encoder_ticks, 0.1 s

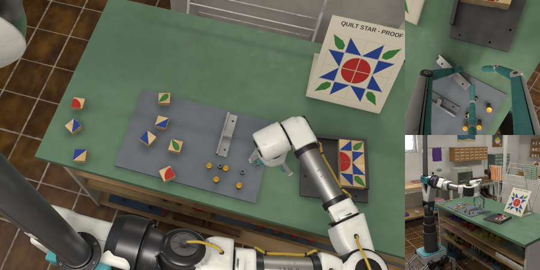R joints 65 83 -62 122 -108 86 45, 442 -384 84, 24 -14 -96, -96 10 -26, 55, tips 0 -34 200, 29 17 199, -30 16 199. Torso joints 325. Base. Camera -72 -283 1333, 39 10 -91, 25 -97 0
2788,2995,1346,3438,818,3027,2560,55,0,-34,200,29,17,199,-30,16,199,325,0,0,2048

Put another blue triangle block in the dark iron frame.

2848,2871,1305,3454,823,3114,2586,55,0,-34,200,29,17,199,-30,17,199,325,0,0,2048
